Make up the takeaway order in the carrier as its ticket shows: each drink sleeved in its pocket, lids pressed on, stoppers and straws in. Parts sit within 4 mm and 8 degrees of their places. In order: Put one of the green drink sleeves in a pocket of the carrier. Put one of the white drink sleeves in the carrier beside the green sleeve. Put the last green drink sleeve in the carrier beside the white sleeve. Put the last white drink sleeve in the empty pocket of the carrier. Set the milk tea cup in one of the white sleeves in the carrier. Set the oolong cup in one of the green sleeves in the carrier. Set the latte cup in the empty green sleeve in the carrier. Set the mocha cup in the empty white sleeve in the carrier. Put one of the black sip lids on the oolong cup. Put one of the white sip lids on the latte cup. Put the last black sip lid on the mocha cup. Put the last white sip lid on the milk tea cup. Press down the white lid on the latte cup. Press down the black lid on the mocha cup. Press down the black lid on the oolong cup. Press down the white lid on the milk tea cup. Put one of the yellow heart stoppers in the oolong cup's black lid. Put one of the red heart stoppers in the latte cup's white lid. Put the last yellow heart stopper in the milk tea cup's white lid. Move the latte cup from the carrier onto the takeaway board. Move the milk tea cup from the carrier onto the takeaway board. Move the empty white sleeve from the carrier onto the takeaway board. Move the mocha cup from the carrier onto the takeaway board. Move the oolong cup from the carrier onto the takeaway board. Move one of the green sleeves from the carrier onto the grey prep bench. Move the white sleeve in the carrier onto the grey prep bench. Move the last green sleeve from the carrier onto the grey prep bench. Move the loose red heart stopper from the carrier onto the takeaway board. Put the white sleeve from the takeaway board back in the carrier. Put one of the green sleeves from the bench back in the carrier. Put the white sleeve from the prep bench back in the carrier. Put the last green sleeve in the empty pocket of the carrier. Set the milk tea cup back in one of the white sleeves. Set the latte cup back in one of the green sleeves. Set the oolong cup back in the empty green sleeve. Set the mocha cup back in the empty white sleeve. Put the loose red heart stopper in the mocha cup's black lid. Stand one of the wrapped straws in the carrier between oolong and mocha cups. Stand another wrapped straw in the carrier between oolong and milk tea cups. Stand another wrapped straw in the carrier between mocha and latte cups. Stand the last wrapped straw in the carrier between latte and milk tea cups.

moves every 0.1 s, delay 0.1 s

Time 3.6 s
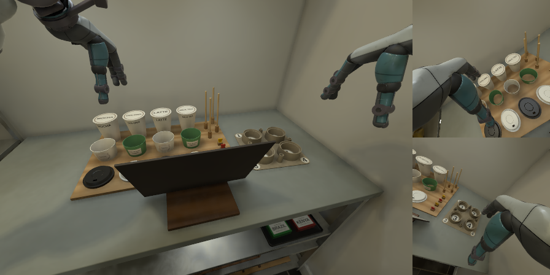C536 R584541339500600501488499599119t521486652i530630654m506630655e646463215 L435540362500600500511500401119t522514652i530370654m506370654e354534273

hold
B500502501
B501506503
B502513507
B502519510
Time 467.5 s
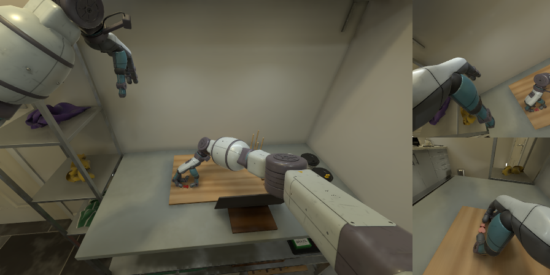C536 R472685390500589455400500501021t525529633i525588635m509554593e560598335 L432548394500600500511500401119t522514652i530370654m506370654e367559301

R500501500
R500501500t500503500i501495500
Rt500502500i501495500
Ri501495500
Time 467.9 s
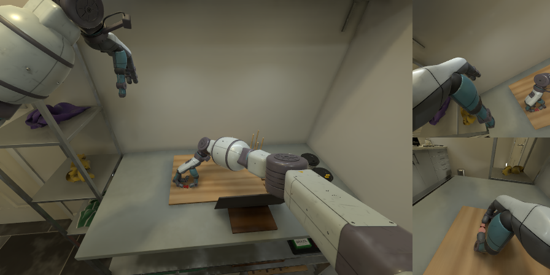C536 R473685390500589455400500501015t524533633i526583635m509554593e560598335 L432548394500600500511500401119t522514652i530370654m506370654e367559301

Rt499502500i500495500
Rt499503500i500495500
Rt499504500i500495500
Rt500500499i500499499m500500499
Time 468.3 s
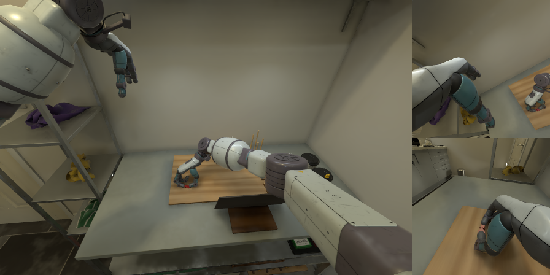C536 R473685390500589455400500501010t524535633i526577635m509554593e560598335 L432548394500600500511500401119t522514652i530370654m506370654e367559301

Rt500502499i500498498m500499496
hold
Rt500503499i500497499m500500496
Rt500503499m500500496
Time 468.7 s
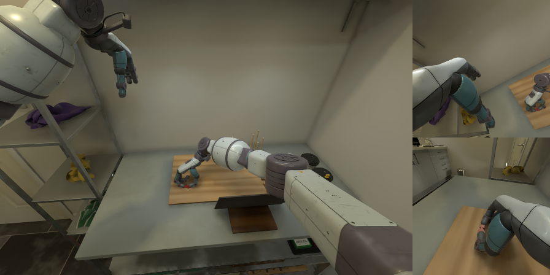C536 R473685390500589455400500501009t524535633i526577635m509554590e560598335 L432548394500600500511500401119t522514652i530370654m506370654e367559301

Rm500500496
Rm500500496
R500499500t500503499m500500496
R500496500
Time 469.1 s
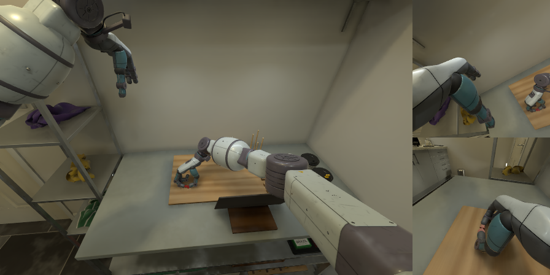C536 R473685390500589455400500501009t524536633i526577635m509554585e560598335 L432548394500600500511500401119t522514652i530370654m506370654e367559301

R500493500m500501497
R500491500t500502499i500498500m500501499
R500491499m500501501
R500491500m500500503
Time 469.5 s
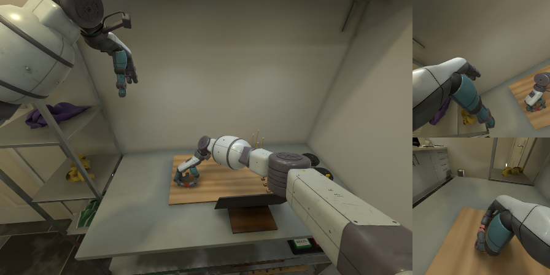C536 R473683390500589455400500501010t524536634i526577635m509555582e562596335 L432548394500600500511500401119t522514652i530370654m506370654e367559301

R500491500e504492503
R500491500e504492503
R500494500
hold
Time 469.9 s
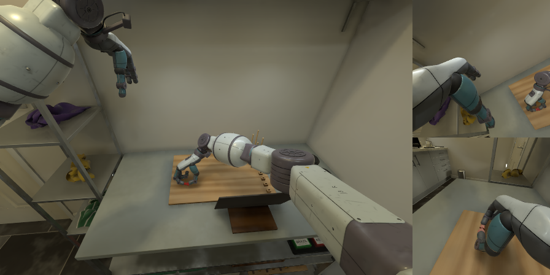C536 R473679390500589455400500500010t524536634i526577636m509555584e564594336 L432548394500600500511500401119t522514652i530370654m506370654e367559301

hold
hold
R500490501
R501480502
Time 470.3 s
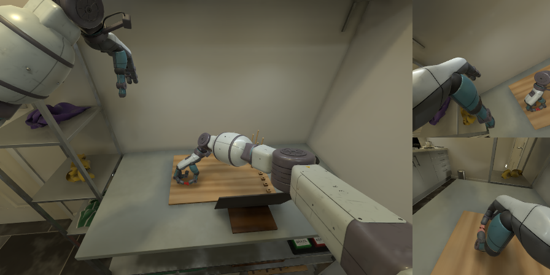C536 R473678390500589455400500501010t524536634i526577636m509555585e565594336 L432548394500600500511500401119t522514652i530370654m506370654e367559301

R504473509502500500500
R507474514505500500500
R507481514511499500500
R506490510516499501500e527485501
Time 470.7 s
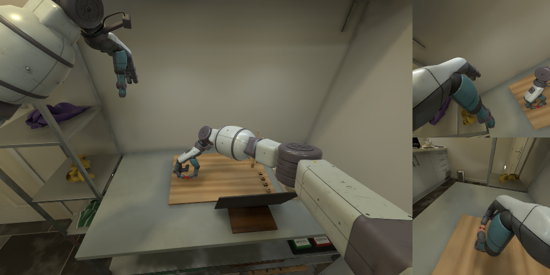C536 R474668394500591458400500501010t524536634i526577636m509555585e569588338 L432548394500600500511500401119t522514652i530370654m506370654e367559301

R507494512518499501500e528486500
R509494517518499501500e524489499
R509495519518499501500e522492498
R510495520518499501500e522492497
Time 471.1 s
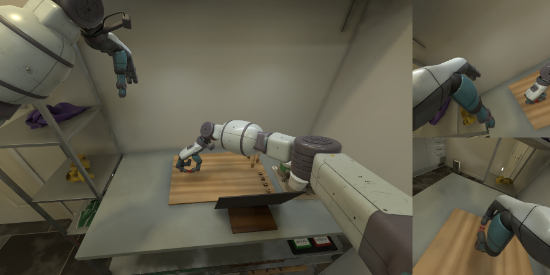C536 R477664401499598482400499499010t524536634i526577636m509555585e579583338 L432548394500600500511500401119t522514652i530370654m506370654e367559301

R510495519518499501500e521493496
R510494519519499501500e519494495
R510495520519499501500e518494495
R509495520518499501500e517495496
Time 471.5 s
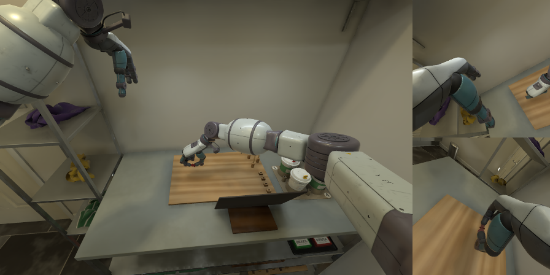C536 R481662410498599510400499497010t524536634i526577636m509555585e588579336 L432548394500600500511500401119t522514652i530370654m506370654e367559301

R509498519518499501500e516498495
R509497520519499501500e516498495
R510495521519499501500e515498494
R510498518518499501500e513500495
